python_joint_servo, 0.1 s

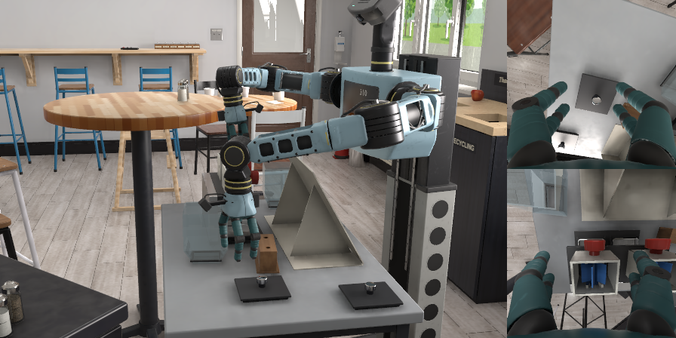R joints 93 65 -86 116 102 -97 -28, 399 -240 244, -12 6 -99, 17 98 4, 112, tips 19 -66 131, 19 66 131, -19 66 131, -19 -66 131. L joints 92 41 -106 74 -85 77 -54, 563 267 131, 0 1 -100, 7 -100 -1, 66, tips 18 41 131, 19 -41 131, -19 -42 131, -19 41 131. Torso joints 673. Base. Camera 925 1404 633, -32 -91 -26, -94 33 1
right.servo_j([1.621, 1.134, -1.493, 2.026, 1.777, -1.697, -0.491])
right.gripper.move(0.112)
right.move_thumb(0.019, -0.066, 0.131)
right.move_index(0.019, 0.066, 0.131)
right.move_middle(-0.019, 0.066, 0.131)
right.move_ring(-0.019, -0.066, 0.131)
left.servo_j([1.605, 0.722, -1.848, 1.287, -1.477, 1.339, -0.946])
left.gripper.move(0.066)
left.move_thumb(0.018, 0.041, 0.131)
left.move_index(0.019, -0.041, 0.131)
left.move_middle(-0.019, -0.042, 0.131)
left.move_ring(-0.019, 0.041, 0.131)
torso.move(0.673)
base.move(0.000, 0.000, 0.000)

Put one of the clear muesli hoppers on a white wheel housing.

right.servo_j([1.635, 1.165, -1.481, 1.963, 1.714, -1.715, -0.591])
right.move_thumb(0.019, -0.065, 0.131)
right.move_index(0.019, 0.067, 0.131)
left.move_ring(-0.019, 0.042, 0.131)
